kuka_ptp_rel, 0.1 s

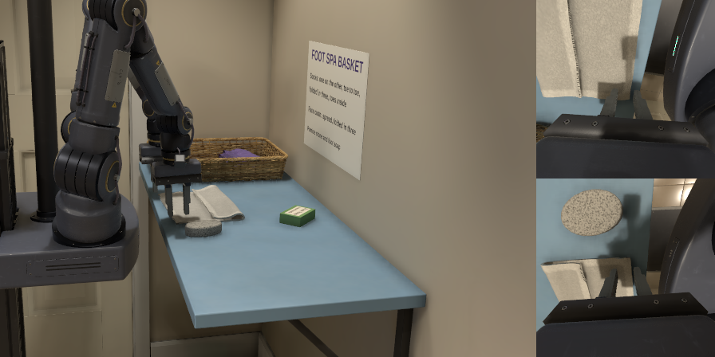R joints -61 26 -26 133 -12 34 133, 272 -57 31, 4 0 -100, -100 -6 -4, 29. L joints -9 10 12 142 -36 39 -35, 259 154 30, 3 0 -100, -100 -6 -3, 28. Torso joints 406. Base. Camera 49 -1615 538, 27 93 -26, 96 -27 4

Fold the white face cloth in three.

R: PTP_REL {A1 0.46, A2 1.10, A3 0.17, A4 0.23, A5 0.19, A6 -1.36, A7 -0.18}
L: PTP_REL {A1 -0.23, A2 1.26, A3 -0.60, A4 0.35, A5 -1.75, A6 -1.29, A7 1.64}
